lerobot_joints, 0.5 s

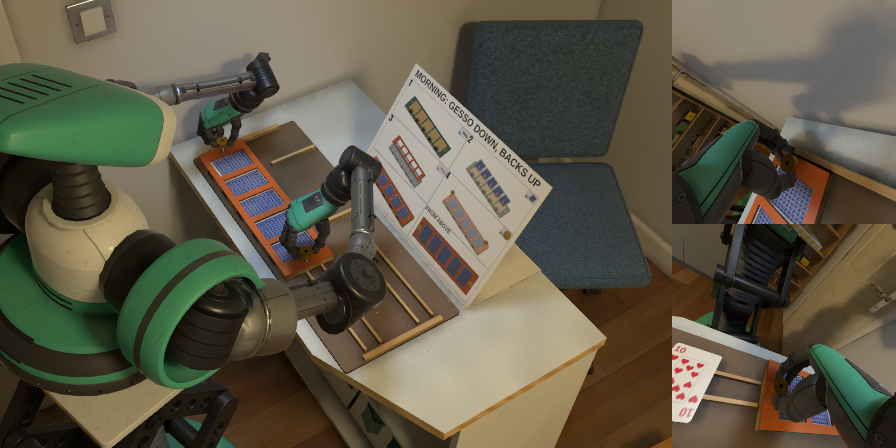R joints 61 12 -66 58 91 -97 -104, 442 -13 837, -4 0 -100, -83 56 3, 20, tips 15 29 124, 24 65 126, 6 64 125, -10 43 56, -22 42 51. L joints 69 24 -71 43 46 -108 140, 550 345 839, -1 0 -100, 57 -82 -1, 20, tips 14 -28 124, 23 -64 125, 6 -62 125, -10 -43 56, -22 -42 51. Torso joints 299. Base. Camera -325 -750 2099, 51 44 -74, 66 -75 1
{"right_j1.pos": 60.9, "right_j2.pos": 11.6, "right_j3.pos": -65.6, "right_j4.pos": 58.0, "right_j5.pos": 91.3, "right_j6.pos": -96.9, "right_j7.pos": -104.3, "right_grip.pos": 21, "right_thumb_x.pos": 14.9, "right_thumb_y.pos": 29.3, "right_thumb_z.pos": 124.1, "right_index_x.pos": 24.0, "right_index_y.pos": 65.1, "right_index_z.pos": 125.6, "right_middle_x.pos": 5.8, "right_middle_y.pos": 63.8, "right_middle_z.pos": 124.9, "right_ring_x.pos": -10.1, "right_ring_y.pos": 43.2, "right_ring_z.pos": 55.8, "right_little_x.pos": -21.8, "right_little_y.pos": 41.7, "right_little_z.pos": 50.7, "left_j1.pos": 68.9, "left_j2.pos": 24.2, "left_j3.pos": -71.3, "left_j4.pos": 42.6, "left_j5.pos": 45.7, "left_j6.pos": -108.1, "left_j7.pos": 139.8, "left_grip.pos": 21, "left_thumb_x.pos": 14.3, "left_thumb_y.pos": -27.9, "left_thumb_z.pos": 124.0, "left_index_x.pos": 23.1, "left_index_y.pos": -64.2, "left_index_z.pos": 125.4, "left_middle_x.pos": 5.8, "left_middle_y.pos": -62.2, "left_middle_z.pos": 125.5, "left_ring_x.pos": -9.9, "left_ring_y.pos": -43.0, "left_ring_z.pos": 55.7, "left_little_x.pos": -21.8, "left_little_y.pos": -41.6, "left_little_z.pos": 50.6, "t1.pos": 298.7, "forward.pos": 0.0, "left.pos": 0.0, "turn_left.pos": 0.0}

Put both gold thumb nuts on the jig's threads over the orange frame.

{"right_j1.pos": 60.6, "right_j2.pos": 11.0, "right_j3.pos": -65.9, "right_j4.pos": 56.5, "right_j5.pos": 90.8, "right_j6.pos": -96.4, "right_j7.pos": -105.4, "right_grip.pos": 5, "right_thumb_x.pos": 16.0, "right_thumb_y.pos": 42.0, "right_thumb_z.pos": 120.4, "right_index_x.pos": 22.7, "right_index_y.pos": 57.1, "right_index_z.pos": 123.6, "right_middle_x.pos": 6.5, "right_middle_y.pos": 59.1, "right_middle_z.pos": 123.2, "right_ring_x.pos": -10.2, "right_ring_y.pos": 43.5, "right_ring_z.pos": 55.6, "right_little_x.pos": -21.3, "right_little_y.pos": 41.5, "right_little_z.pos": 51.0, "left_j1.pos": 68.4, "left_j2.pos": 23.4, "left_j3.pos": -71.4, "left_j4.pos": 40.9, "left_j5.pos": 45.3, "left_j6.pos": -106.9, "left_j7.pos": 139.5, "left_grip.pos": 6, "left_thumb_x.pos": 15.2, "left_thumb_y.pos": -40.0, "left_thumb_z.pos": 121.0, "left_index_x.pos": 21.9, "left_index_y.pos": -56.3, "left_index_z.pos": 123.2, "left_middle_x.pos": 5.7, "left_middle_y.pos": -57.4, "left_middle_z.pos": 123.8, "left_ring_x.pos": -9.9, "left_ring_y.pos": -42.6, "left_ring_z.pos": 55.9, "left_little_x.pos": -21.3, "left_little_y.pos": -41.3, "left_little_z.pos": 50.8, "t1.pos": 298.7, "forward.pos": 0.2, "left.pos": 0.0, "turn_left.pos": 0.0}
